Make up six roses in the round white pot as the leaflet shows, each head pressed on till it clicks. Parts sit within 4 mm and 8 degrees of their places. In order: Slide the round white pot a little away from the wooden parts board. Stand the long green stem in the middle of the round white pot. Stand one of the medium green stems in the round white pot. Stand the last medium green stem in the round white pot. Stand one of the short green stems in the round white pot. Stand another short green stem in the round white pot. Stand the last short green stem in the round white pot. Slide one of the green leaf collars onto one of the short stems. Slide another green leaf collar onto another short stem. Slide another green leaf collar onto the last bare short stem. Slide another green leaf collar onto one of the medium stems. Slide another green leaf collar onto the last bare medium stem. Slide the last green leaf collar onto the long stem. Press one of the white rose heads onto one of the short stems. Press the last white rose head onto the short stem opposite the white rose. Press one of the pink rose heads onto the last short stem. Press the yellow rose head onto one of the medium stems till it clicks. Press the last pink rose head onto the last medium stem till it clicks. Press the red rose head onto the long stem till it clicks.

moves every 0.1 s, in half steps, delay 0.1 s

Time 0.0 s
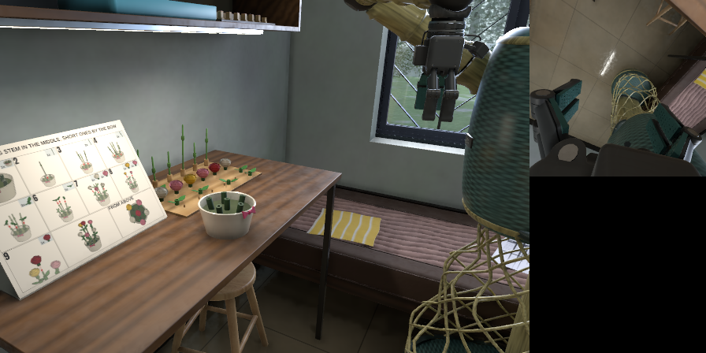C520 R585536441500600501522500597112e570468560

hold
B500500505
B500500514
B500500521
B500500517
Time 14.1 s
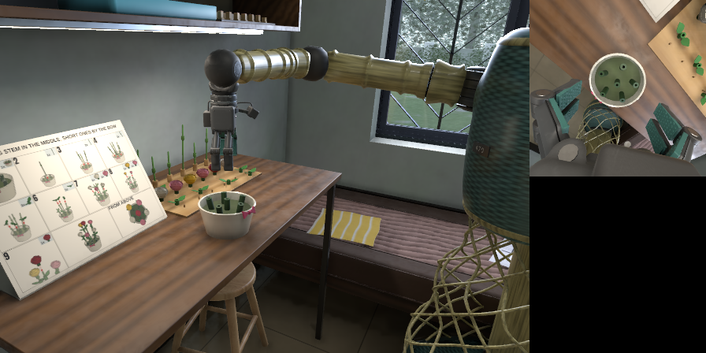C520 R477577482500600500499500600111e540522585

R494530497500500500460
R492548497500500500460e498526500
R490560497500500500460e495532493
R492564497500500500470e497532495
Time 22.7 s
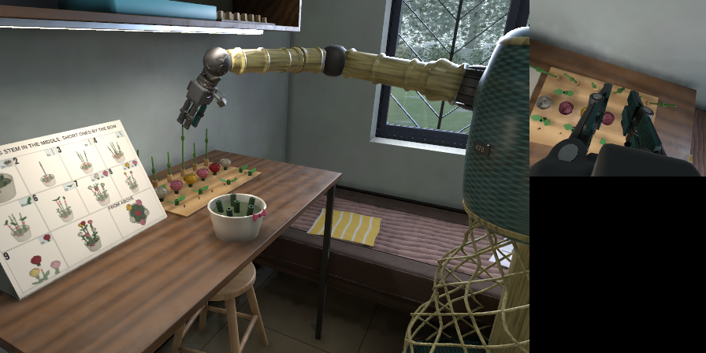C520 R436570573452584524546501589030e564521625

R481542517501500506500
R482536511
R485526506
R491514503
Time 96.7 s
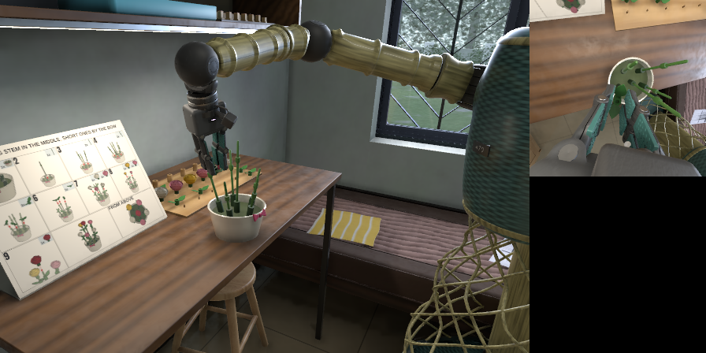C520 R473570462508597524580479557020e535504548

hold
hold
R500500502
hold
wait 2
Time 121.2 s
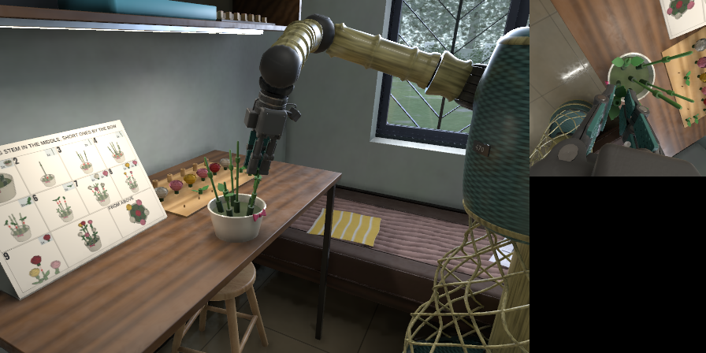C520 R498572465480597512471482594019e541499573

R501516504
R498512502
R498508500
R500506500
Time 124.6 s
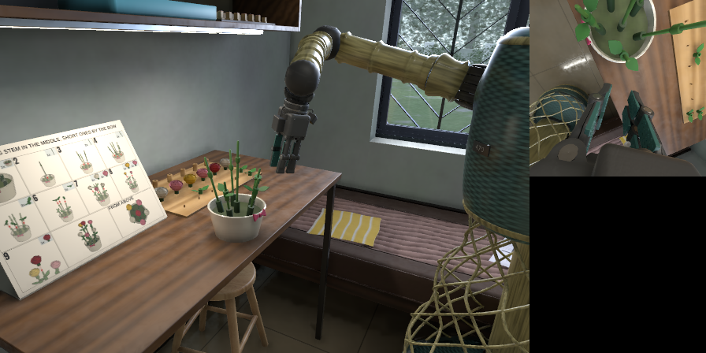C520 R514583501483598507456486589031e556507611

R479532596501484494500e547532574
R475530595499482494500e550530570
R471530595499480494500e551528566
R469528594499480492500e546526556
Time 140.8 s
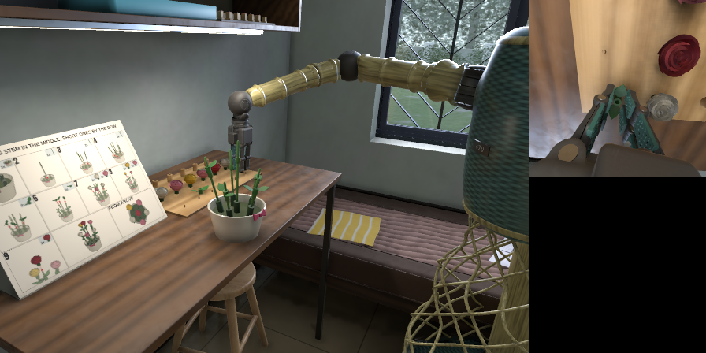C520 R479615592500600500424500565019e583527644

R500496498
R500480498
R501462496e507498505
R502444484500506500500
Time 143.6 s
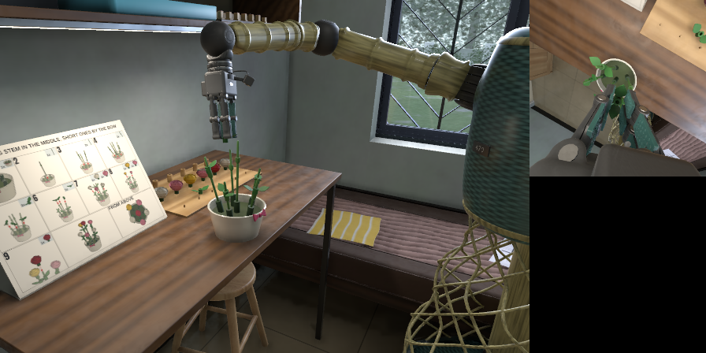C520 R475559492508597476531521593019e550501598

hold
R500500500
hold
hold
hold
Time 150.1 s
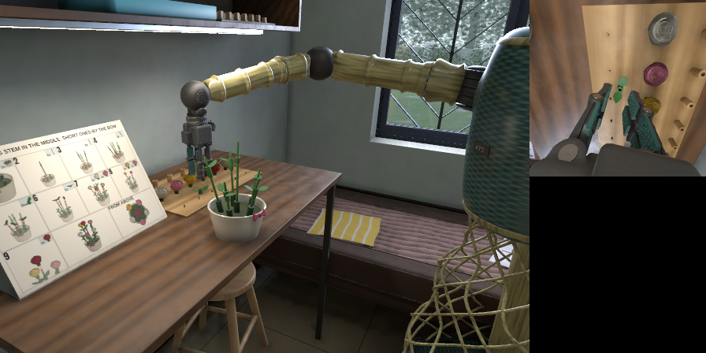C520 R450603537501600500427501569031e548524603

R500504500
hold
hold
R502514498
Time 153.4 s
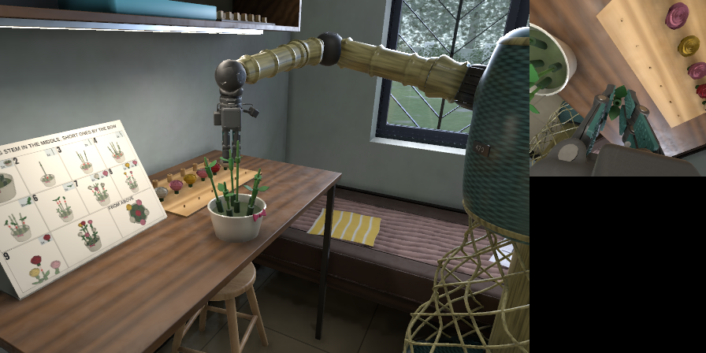C520 R479583523499600500491500600019e557509613

R537470471498536500500e504484501
R535472471500536500500e502486498
R535472471500536498500
R533472469500536498500
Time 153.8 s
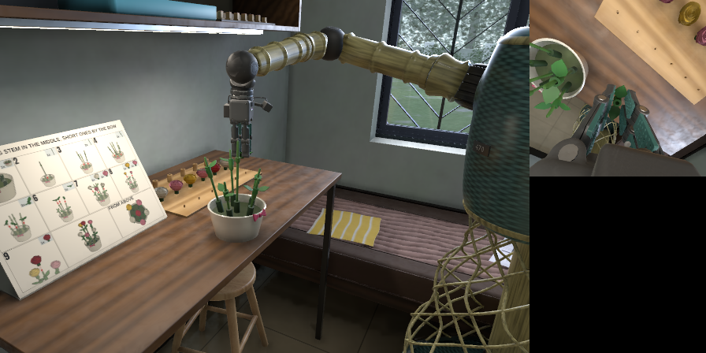C520 R486578518499600500515500599019e558506613

R531468466500536500500
R529468466500536500500e498480488
R527468466500536500500e498482488
R524468463500536500500e496478483
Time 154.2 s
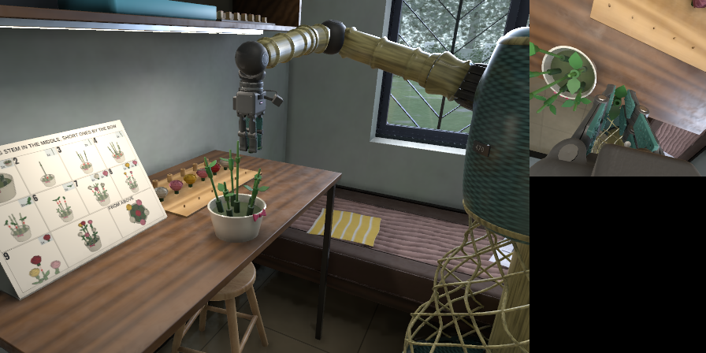C520 R493571511499600500541500591019e558500611

R522464459500536500500e493474477
R519460454500536500500
R513458453500536500500
R506456450500536500500
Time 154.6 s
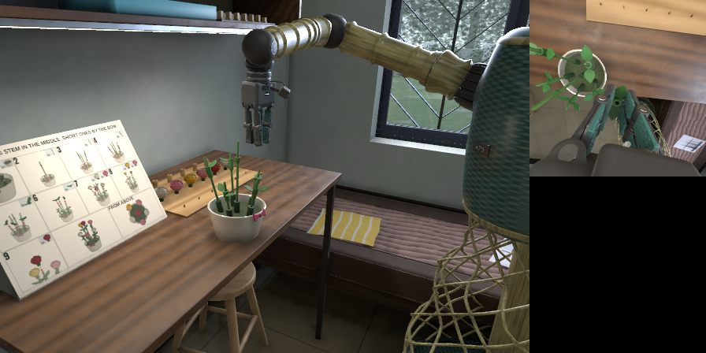C520 R497564502499600500564500577019e557495607

R498454449500536500500e487470455
R482454445500536500500e483474451
R464454446500536500500e481474440
R446462453500534502500e479482440
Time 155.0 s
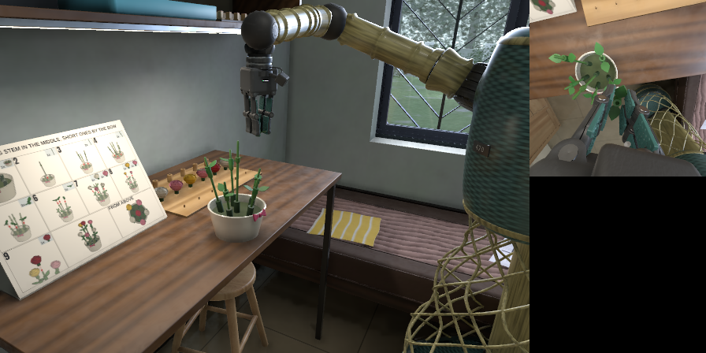C520 R497554491500600500583500556019e554488597

R433478463500530502500
R438496480500524502500
R455512493500518502500
R476514500500512502500
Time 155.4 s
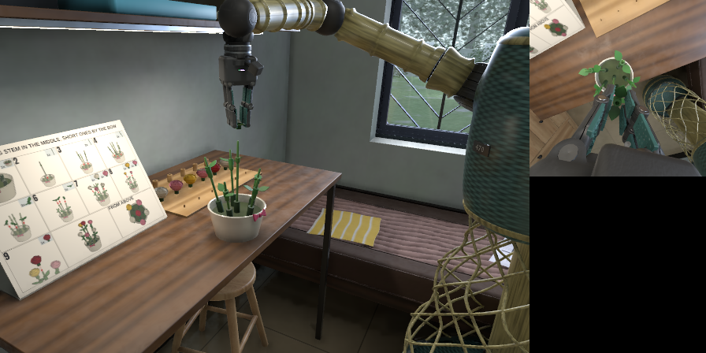C520 R484549483500600500593500536019e550485584

hold
hold
R500500500
hold
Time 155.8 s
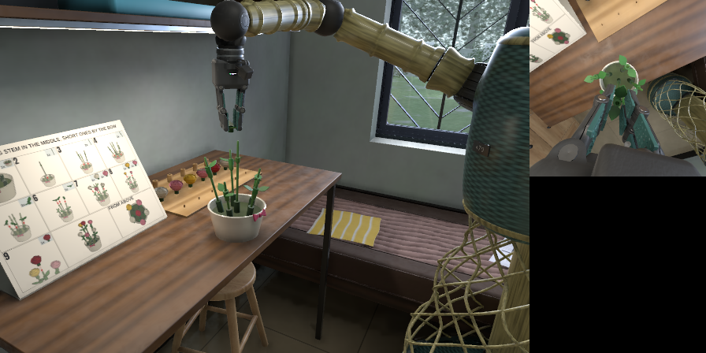C520 R481551483499600500595501531019e549485583

hold
R510502487e498504498
R520504475500500502500e497502493
R525508469501500504500e498496490
R525512471501500504500e498496490
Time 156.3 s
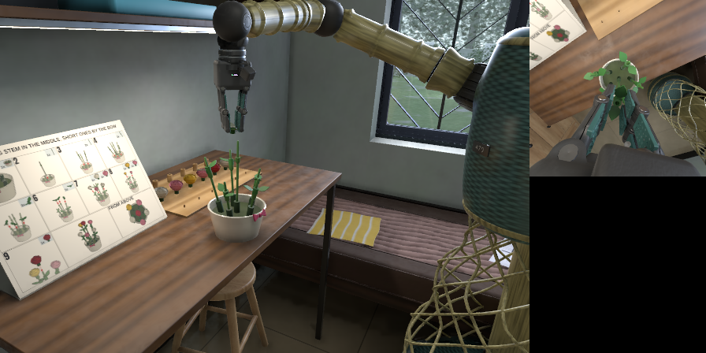C520 R483551480498600500595502531019e548485581

R515514482
R505514493
R500514498
R500514500
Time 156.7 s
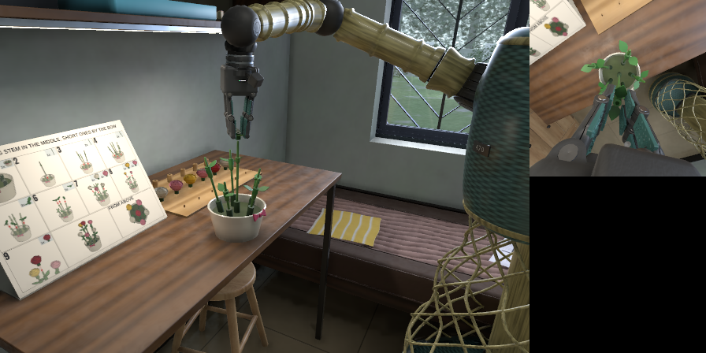C520 R486554477497600501595503531019e548485580

hold
hold
hold
R500512500
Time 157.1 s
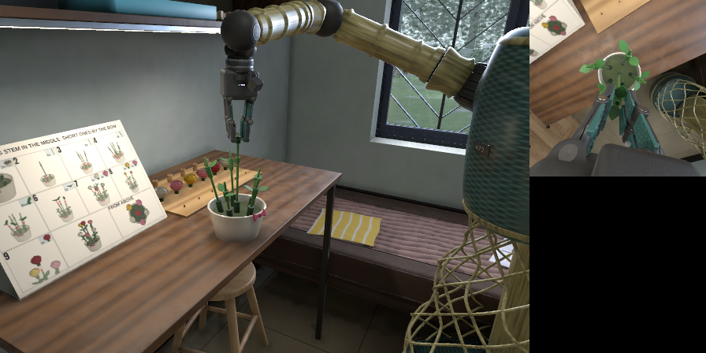C520 R486556477497600501595503531019e548486580

R500524500
R500532500e494516501
R500532498e493518503
R500528498e496514501
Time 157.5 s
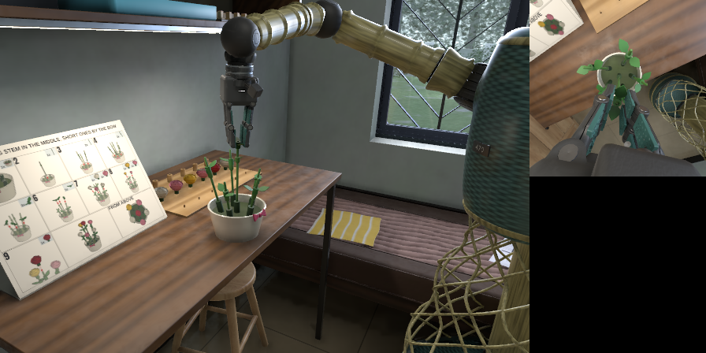C520 R486560477497600501595503531019e547488580

R500520500e498510502
R502512500
hold
hold
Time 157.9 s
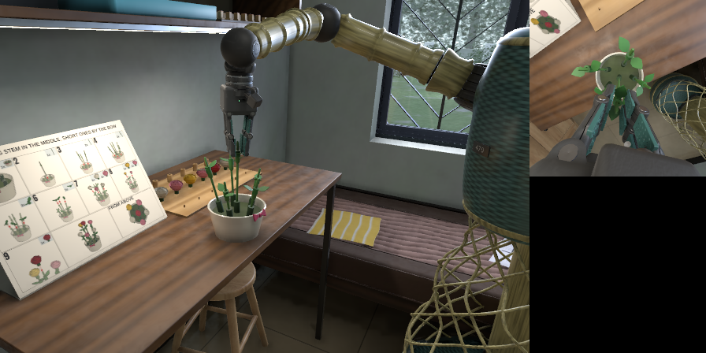C520 R486565477497600500595503531019e546490581

hold
R500500498500500500535
hold
hold
hold
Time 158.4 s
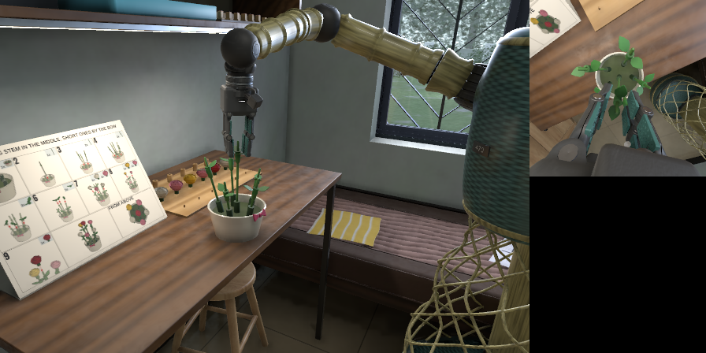C520 R486565477497600500595503531040e546490581

hold
hold
R500488500
R500468500500498500500
R497442504500496500500e508478501
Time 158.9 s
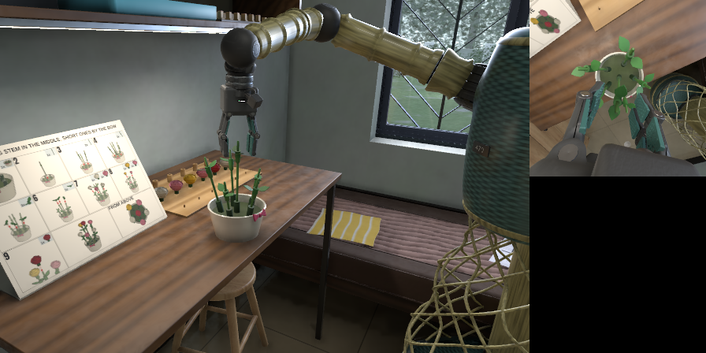C520 R485564477497600500595503531054e546490581

R491422509500492500500e510476503
R477412519500488500500e512474504
R465414531500486500500e511480506
R457432544500484498500
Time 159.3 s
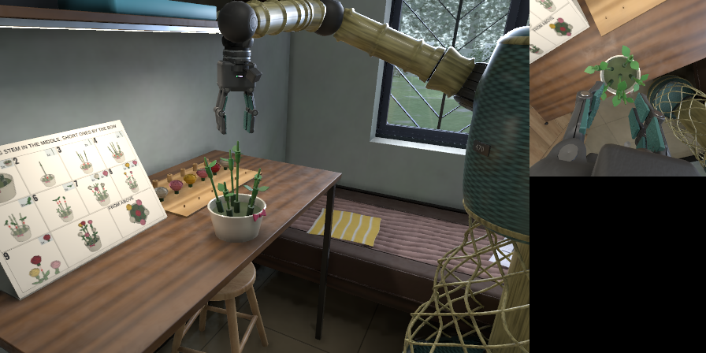C520 R483549479497600500593503537054e549485581

R455460554500484498500
R460500563500484500500e504514527
R466538564500484500500e501532536
R473568561502480500500e498542538
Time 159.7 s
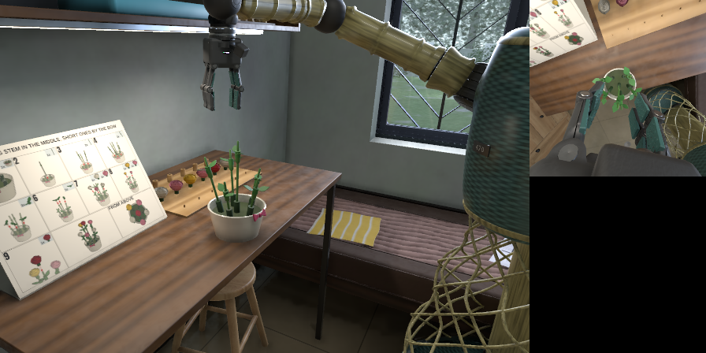C520 R474540491497600500588502547054e550484585

R478586553502478500500e497548536
R483596544500476498500e495550530
R480596537500474498500e494550523
R473598534500474500500e490552515
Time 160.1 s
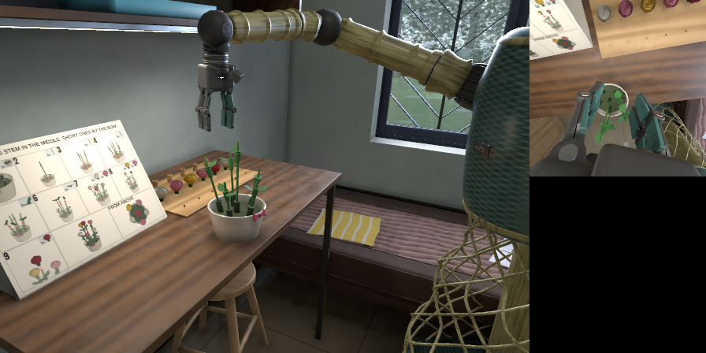C520 R468560504499600500578501563054e549497594

R465598531500476500500e487552506
R457594530500478500500e484552498
R447588526500478500500e482552487
R437580527500480500500e478548474
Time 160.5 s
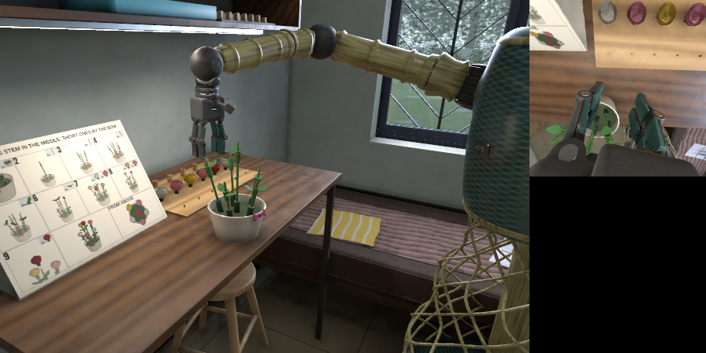C520 R460581511499600500565501576054e545509593

R425572525500482500500e475550464
R415562524500484500500e471552451
R410556521500484502500e471548441
R408542518500486502500e472544431
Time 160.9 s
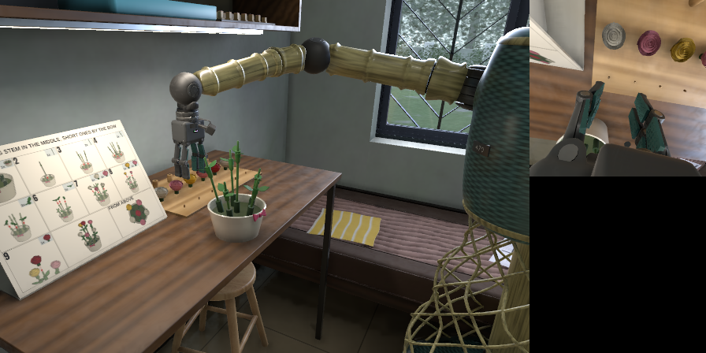C520 R443596516501600500554500584054e540520583

R410532519502490502500e472546421
R423520515502492502500
R444512508502494502500
R467504503
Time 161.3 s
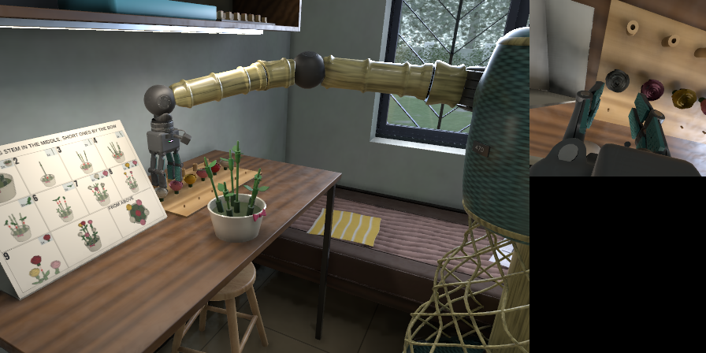C520 R427603520501600500548500588054e535527570

hold
R498496500500500502500
hold
hold
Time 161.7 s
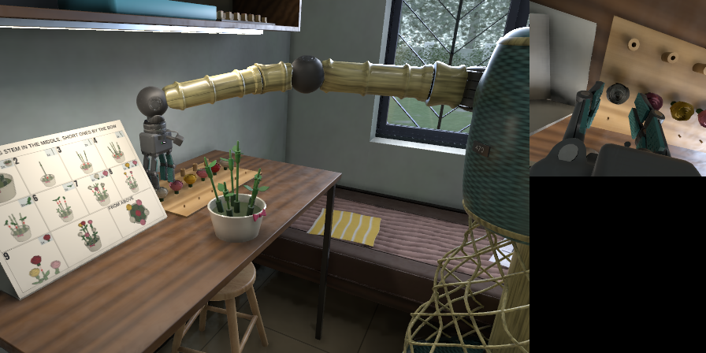C520 R423603521500600500546500589054e534529565

R498514498
R498528500
R500538500
R500538500
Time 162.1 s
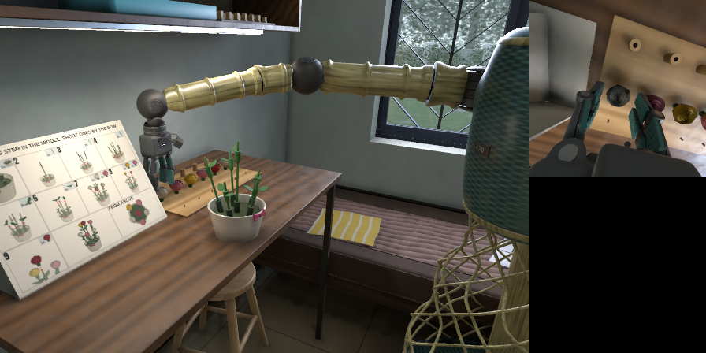C520 R423606521500600500546500589054e534530564

R500532498
R500522498
R502512500
hold
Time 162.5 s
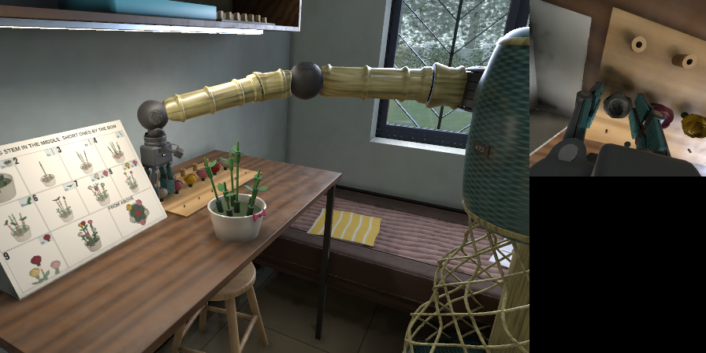C520 R423614521500600500546500589054e533534563

hold
hold
R500500498500498500460
R500500498500498500460e501506504
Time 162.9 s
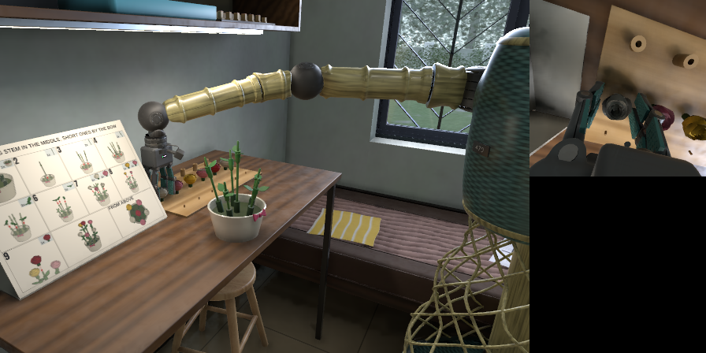C520 R423614521500600500546500589054e533534563

R500500498500500500460e500506502
R500498500500500500463e502502502
R500496500e501498504
R500480498e501494504
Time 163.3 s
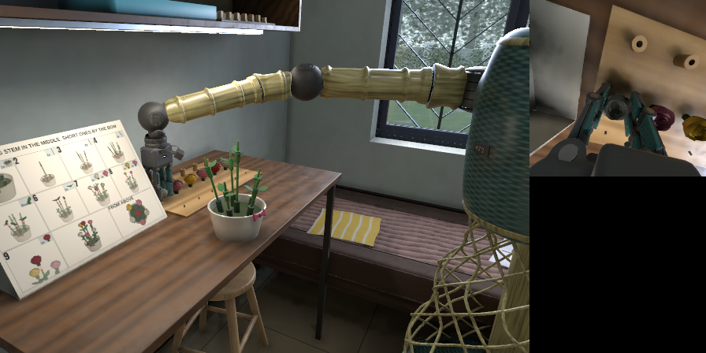C520 R423614521500600500546500589036e534535563

R502464498
R513456496502498500500
R529458492502496500500
R553456484502490498500
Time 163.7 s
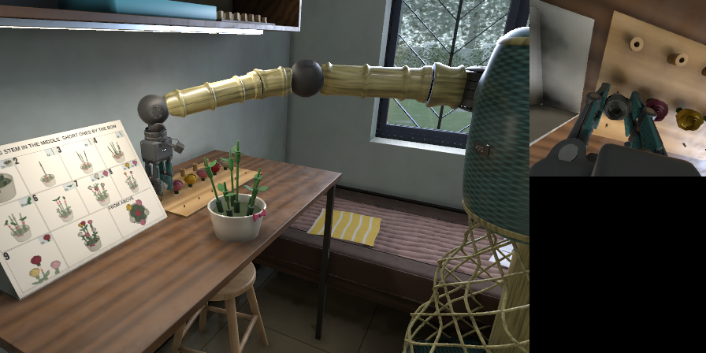C520 R424608521500600500545500589036e534531565

R571450474503486494500
R575444459505482495500e514454539
R573440444505480493500e509458518
R561438430505478491500e503462490
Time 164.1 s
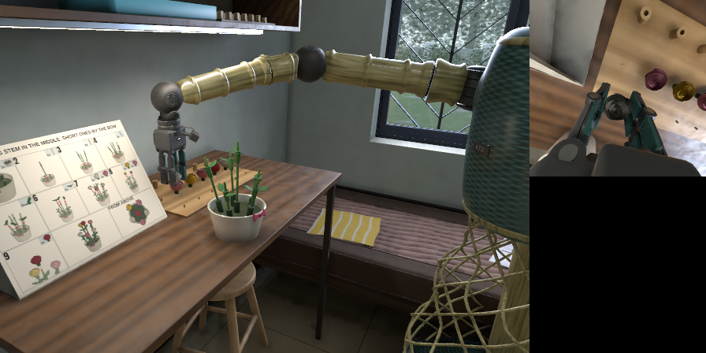C520 R437598515501600503536497593036e537520576

R546436424505476491500e495464465
R531438414507472491500e489470440
R518440410507470491500e486470419
R507442402507470493500e484478405
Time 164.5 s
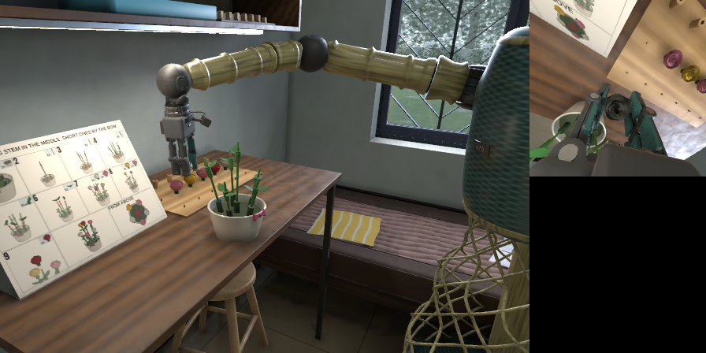C520 R447585500505600508519491598036e537513571

R503444403509472493500e489482399
R505450404509472493500e492484394
R509452402507474495500e497484400
R525458405507476495500e503482415
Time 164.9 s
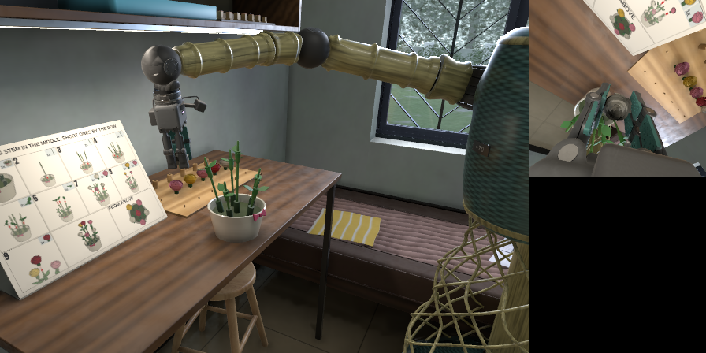C520 R448573479508598515496485599036e534508549

R544462410505478495500e506478436
R566476425505480497500e506478473
R583490444505484497500e506478501
R590508465503486496500e503484523
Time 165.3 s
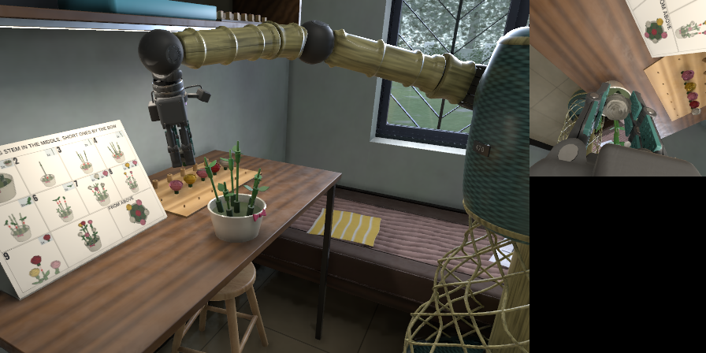C520 R457565460508597521479481596036e535504536

R581522484503488496500e501490531
R555530496501492496500e498504526
R530530503501496496500
R512520504
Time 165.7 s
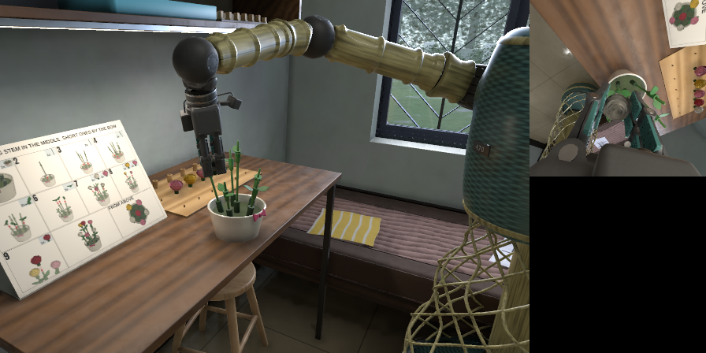C520 R474569455507597524470479593036e536501541

R504506503
hold
hold
R508504511
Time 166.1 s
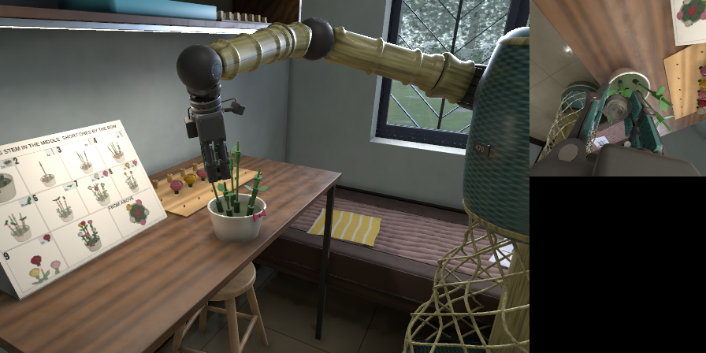C520 R476571455509597524469479593036e535502542

R517508523
R515510522500498502500
R508512513
R503516505
